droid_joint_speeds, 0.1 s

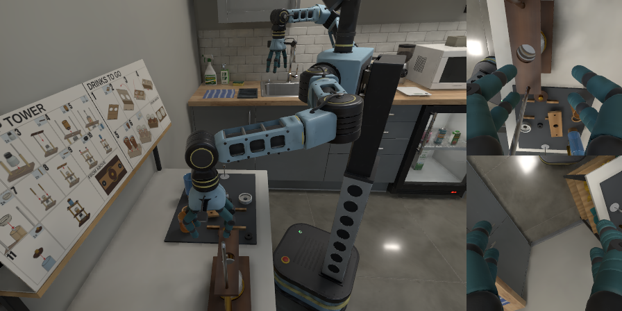R joints 149 43 -121 113 -48 88 147, 377 -161 478, 0 0 -100, 0 100 0, 112, tips 19 -66 131, 19 66 131, -19 66 131, -19 -66 131. L joints 88 123 -95 83 -88 84 -8, 155 696 259, -1 0 -100, 85 53 -1, 59, tips 18 38 131, 19 -38 131, -19 -38 131, -19 37 131. Torso joints 783. Base. Camera -142 1022 719, 49 -71 -50, -84 -55 -3

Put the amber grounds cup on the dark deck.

[0.01, 0.02, 0.00, 0.02, 0.00, 0.00, 0.00, 0.00, 0.000, 0.000, 0.000, 0.000, 0.000, 0.000, 0.000, 0.000, 0.000, 0.000, 0.000, 0.000, 0.01, -0.66, -0.47, -0.55, 0.24, -0.41, 0.08, 0.47, 0.000, 0.000, 0.000, 0.000, 0.000, 0.000, 0.000, 0.000, 0.000, 0.000, 0.000, 0.000, 0.000, 0.000, 0.000, 0.00]
